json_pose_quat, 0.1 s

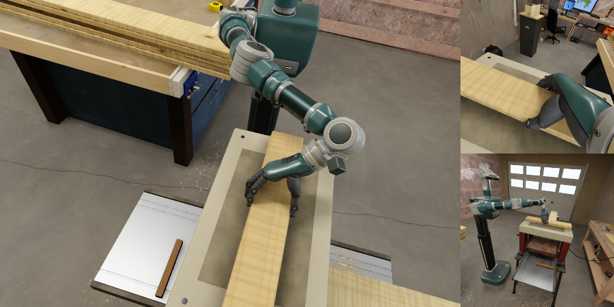R 696 64 413, 42 -3 -90, -6 -100 0, 84, tips 16 -2 125, 21 97 125, 4 98 125, -13 97 122, -28 101 104. Camera 1073 9 1003, -65 -9 -75, -21 98 6
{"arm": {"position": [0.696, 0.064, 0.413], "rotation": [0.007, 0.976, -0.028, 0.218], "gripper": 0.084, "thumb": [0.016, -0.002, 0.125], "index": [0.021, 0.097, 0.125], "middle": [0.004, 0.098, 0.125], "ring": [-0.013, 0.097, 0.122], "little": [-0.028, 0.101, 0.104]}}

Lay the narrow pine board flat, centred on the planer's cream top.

{"arm": {"position": [0.694, 0.064, 0.409], "gripper": 0.069, "thumb": [0.017, 0.033, 0.124], "index": [0.021, 0.077, 0.126], "middle": [0.004, 0.087, 0.125], "ring": [-0.013, 0.093, 0.122], "little": [-0.028, 0.100, 0.105]}}
